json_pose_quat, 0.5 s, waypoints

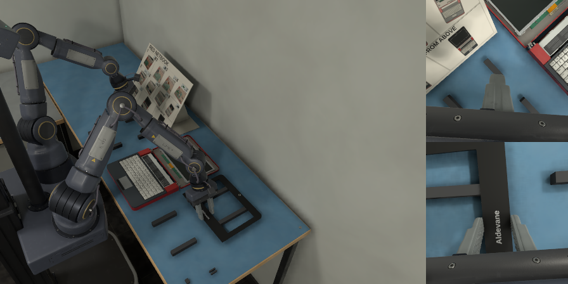R 472 -361 32, 1 -35 -94, -100 -3 0, 38. L 457 186 157, 27 -30 -91, -73 -68 1, 0. Base. Camera -8 -1016 1160, 44 58 -68, 83 -56 5
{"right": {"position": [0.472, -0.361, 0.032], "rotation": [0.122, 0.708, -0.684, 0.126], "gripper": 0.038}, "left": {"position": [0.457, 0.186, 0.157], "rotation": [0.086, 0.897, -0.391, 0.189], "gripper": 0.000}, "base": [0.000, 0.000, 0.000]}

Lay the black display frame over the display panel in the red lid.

{"right": {"position": [0.473, -0.347, 0.063], "rotation": [0.121, 0.708, -0.684, 0.127], "gripper": 0.032}, "left": {"rotation": [0.085, 0.897, -0.390, 0.189]}, "base": [0.000, 0.000, -0.001]}
